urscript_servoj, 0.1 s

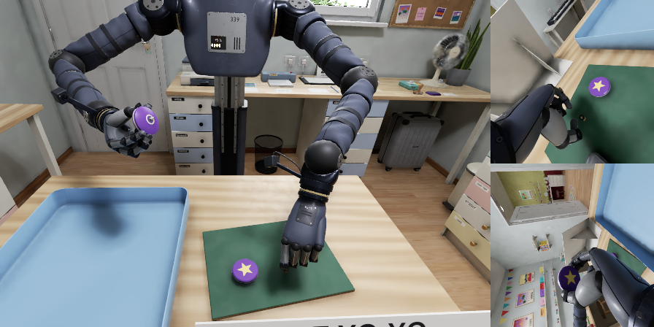R joints 38 56 -62 104 -128 -13 -34, 575 -131 306, 26 83 50, 82 8 -56, 48, tips 15 17 124, 22 82 128, 6 79 125, -10 43 56, -22 42 51. L joints 61 30 -79 63 60 -39 15, 681 168 54, -1 -1 -100, -92 39 0, 12, tips 18 -28 107, 17 -66 107, 7 -43 74, -10 -40 66, -22 -39 60. Torso joints 771. Base. Camera 1038 57 504, -85 2 -52, 0 100 4
servoj([0.6675, 0.9835, -1.0859, 1.8197, -2.2341, -0.2346, -0.5905]) # right
rq_move(127) # right
set_thumb([0.015, 0.017, 0.124]) # right
set_index([0.022, 0.082, 0.128]) # right
set_middle([0.006, 0.079, 0.125]) # right
set_ring([-0.010, 0.043, 0.056]) # right
set_little([-0.022, 0.042, 0.051]) # right
servoj([1.0704, 0.5191, -1.3774, 1.0946, 1.0552, -0.6890, 0.2676]) # left
rq_move(224) # left
set_thumb([0.018, -0.028, 0.107]) # left
set_index([0.017, -0.066, 0.107]) # left
set_middle([0.007, -0.043, 0.074]) # left
set_ring([-0.010, -0.040, 0.066]) # left
set_little([-0.022, -0.039, 0.060]) # left
set_torso([0.771])
set_base([0.000, 0.000, 0.0000])

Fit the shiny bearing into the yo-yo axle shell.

servoj([0.6688, 0.9837, -1.0871, 1.8194, -2.2347, -0.2354, -0.5897]) # right
rq_move(166) # right
set_thumb([0.015, 0.050, 0.114]) # right
set_index([0.021, 0.078, 0.128]) # right
set_middle([0.005, 0.052, 0.114]) # right
servoj([1.0711, 0.5082, -1.3767, 1.0793, 1.0464, -0.6822, 0.2692]) # left
rq_move(223) # left
set_index([0.018, -0.067, 0.108]) # left
set_little([-0.021, -0.039, 0.060]) # left
set_base([0.000, 0.000, 0.0001])
